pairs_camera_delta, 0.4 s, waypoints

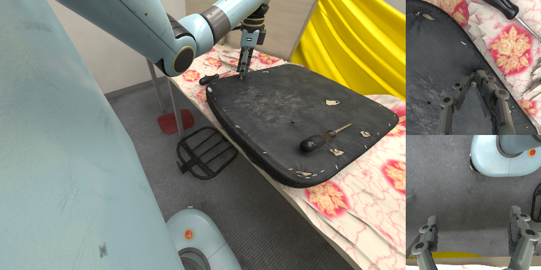R 253 379 159, 0 62 78, -55 -65 52, 104. L 158 -255 545, 1 62 78, 30 -75 59, 9. Camera 1104, 0 -62 -78

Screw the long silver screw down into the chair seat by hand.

R: position x=+0 y=+0 z=+0 | L: position x=+0 y=-1 z=+0 rotation rx=+0.8 ry=+34.7 rz=+43.6 grip=-1
